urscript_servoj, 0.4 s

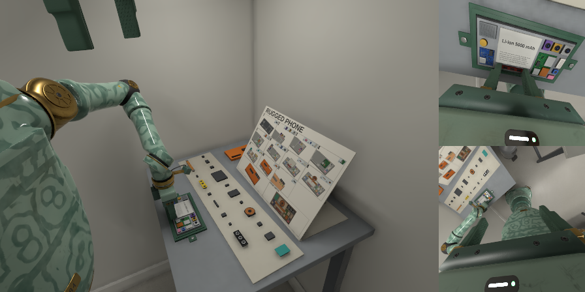R joints 148 -3 -95 63 -89 135 -159, 344 54 598, 0 0 -100, 0 -100 0, 110. L joints 34 81 -78 131 -152 72 66, 233 344 28, 0 -1 -100, 44 -90 0, 43. Torso joints 377. Base. Camera 479 -217 603, -9 86 -50, 100 5 -8
servoj([2.5828, -0.0527, -1.6494, 1.0987, -1.5571, 2.3633, -2.7758]) # right
rq_move(0) # right
servoj([0.5895, 1.4128, -1.3693, 2.2778, -2.6565, 1.2506, 1.1569]) # left
rq_move(156) # left
set_torso([0.377])
set_base([0.000, 0.000, 0.0000])

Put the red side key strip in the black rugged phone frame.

servoj([2.5835, -0.0527, -1.6497, 1.0981, -1.5572, 2.3643, -2.7769]) # right
servoj([0.5898, 1.4121, -1.3691, 2.2777, -2.6567, 1.2519, 1.1567]) # left
rq_move(121) # left
